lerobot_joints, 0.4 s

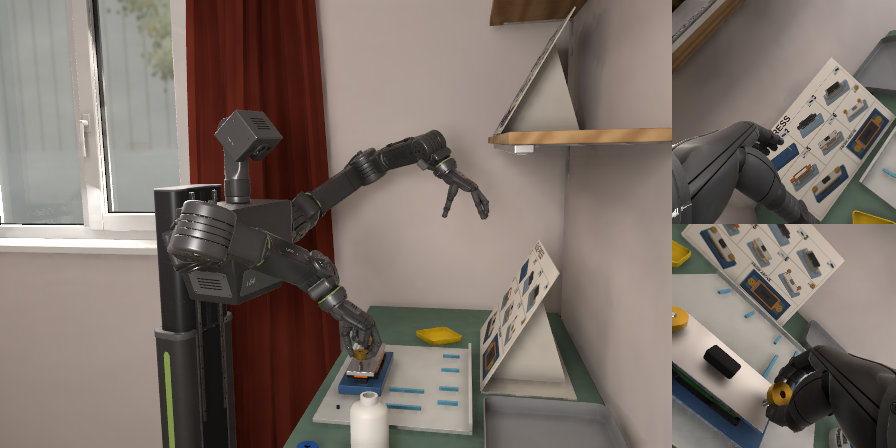R joints 113 47 -126 135 47 -58 89, 441 -122 92, 1 1 -100, 97 24 1, 23, tips 13 21 104, 20 56 105, 5 57 105, -8 35 47, -18 35 43. L joints 139 52 -119 95 96 -70 40, 559 269 344, 0 0 -100, -100 0 0, 81, tips 13 10 103, 18 -89 104, 3 -90 105, -11 -90 102, -24 -88 86. Torso joints 673. Base. Camera 939 -1207 527, -45 88 -13, 89 45 -2
{"right_j1.pos": 113.4, "right_j2.pos": 47.1, "right_j3.pos": -125.7, "right_j4.pos": 134.7, "right_j5.pos": 47.2, "right_j6.pos": -58.5, "right_j7.pos": 89.0, "right_grip.pos": 29, "right_thumb_x.pos": 13.0, "right_thumb_y.pos": 21.2, "right_thumb_z.pos": 104.4, "right_index_x.pos": 20.4, "right_index_y.pos": 56.2, "right_index_z.pos": 105.3, "right_middle_x.pos": 4.6, "right_middle_y.pos": 57.4, "right_middle_z.pos": 105.1, "right_ring_x.pos": -8.5, "right_ring_y.pos": 35.1, "right_ring_z.pos": 46.9, "right_little_x.pos": -18.3, "right_little_y.pos": 35.0, "right_little_z.pos": 42.8, "left_j1.pos": 139.0, "left_j2.pos": 51.9, "left_j3.pos": -119.1, "left_j4.pos": 95.0, "left_j5.pos": 96.0, "left_j6.pos": -70.0, "left_j7.pos": 40.1, "left_grip.pos": 100, "left_thumb_x.pos": 12.7, "left_thumb_y.pos": 10.4, "left_thumb_z.pos": 103.3, "left_index_x.pos": 17.7, "left_index_y.pos": -89.1, "left_index_z.pos": 104.2, "left_middle_x.pos": 3.3, "left_middle_y.pos": -89.6, "left_middle_z.pos": 105.2, "left_ring_x.pos": -10.5, "left_ring_y.pos": -90.1, "left_ring_z.pos": 102.1, "left_little_x.pos": -23.7, "left_little_y.pos": -87.9, "left_little_z.pos": 85.7, "t1.pos": 672.6, "forward.pos": 0.0, "left.pos": 0.0, "turn_left.pos": 0.0}

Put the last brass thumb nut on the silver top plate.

{"right_j1.pos": 112.8, "right_j2.pos": 47.1, "right_j3.pos": -125.8, "right_j4.pos": 134.5, "right_j5.pos": 46.4, "right_j6.pos": -58.4, "right_j7.pos": 89.4, "right_grip.pos": 11, "right_thumb_x.pos": 13.8, "right_thumb_y.pos": 38.7, "right_thumb_z.pos": 99.1, "right_index_x.pos": 19.0, "right_index_y.pos": 48.4, "right_index_z.pos": 102.9, "right_middle_x.pos": 5.2, "right_middle_y.pos": 48.7, "right_middle_z.pos": 102.0, "right_ring_x.pos": -8.8, "right_ring_y.pos": 34.4, "right_ring_z.pos": 47.4, "right_little_x.pos": -18.0, "right_little_y.pos": 35.0, "right_little_z.pos": 42.7, "left_j1.pos": 139.0, "left_j2.pos": 51.9, "left_j3.pos": -119.1, "left_j4.pos": 95.0, "left_j5.pos": 96.0, "left_j6.pos": -70.0, "left_j7.pos": 40.1, "left_grip.pos": 100, "left_thumb_x.pos": 12.6, "left_thumb_y.pos": 10.4, "left_thumb_z.pos": 103.3, "left_index_x.pos": 17.7, "left_index_y.pos": -89.1, "left_index_z.pos": 104.2, "left_middle_x.pos": 3.3, "left_middle_y.pos": -89.6, "left_middle_z.pos": 105.2, "left_ring_x.pos": -10.5, "left_ring_y.pos": -90.1, "left_ring_z.pos": 102.1, "left_little_x.pos": -23.7, "left_little_y.pos": -87.9, "left_little_z.pos": 85.7, "t1.pos": 672.6, "forward.pos": 0.0, "left.pos": 0.0, "turn_left.pos": 0.0}
